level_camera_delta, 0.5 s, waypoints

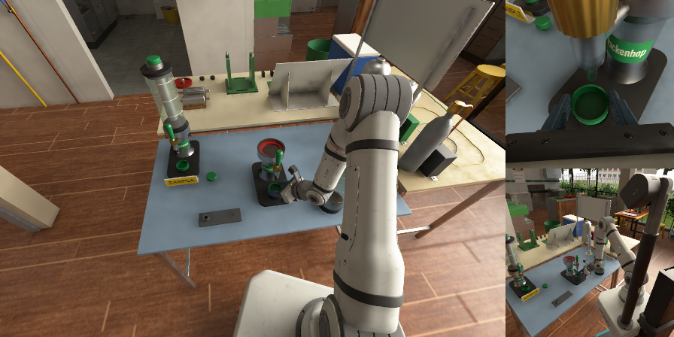R 96 725 509, -56 64 52, 68 1 73, 55. Base. Camera 1544, 0 76 65, 100 0 0

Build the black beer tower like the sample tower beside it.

R499502504501500500490 B500500500
